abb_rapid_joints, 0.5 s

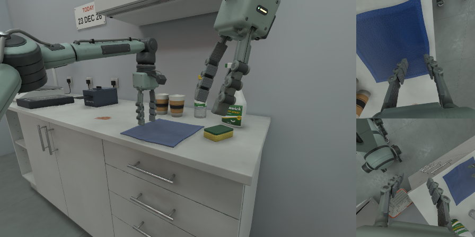R joints 149 -2 -119 67 -11 86 -82, 435 155 187, -13 28 -95, 68 72 12, 66. L joints -46 133 50 61 114 -100 -85, 599 458 69, 0 5 -100, -100 0 0, 46. Torso joints 223. Camera 148 49 232, 82 50 -26, 52 -85 0
T_ROB_R: MoveAbsJ [148.5,-1.8,-118.6,67.0,-10.9,85.5,-82.3], vmax, fine, tool0;
T_ROB_R: g_MoveTo 66.4;
T_ROB_L: MoveAbsJ [-45.8,132.6,50.3,60.9,114.1,-100.1,-84.7], vmax, fine, tool0;
T_ROB_L: g_MoveTo 46.5;
Set_torso [223.4];

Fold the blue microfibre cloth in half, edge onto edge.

T_ROB_R: MoveAbsJ [139.6,-9.4,-123.2,60.4,-6.4,69.4,-61.4], vmax, fine, tool0;
T_ROB_R: g_MoveTo 40.8;
T_ROB_L: MoveAbsJ [-44.4,126.5,48.8,58.1,112.2,-101.7,-92.6], vmax, fine, tool0;
T_ROB_L: g_MoveTo 27.5;
Set_torso [222.3];
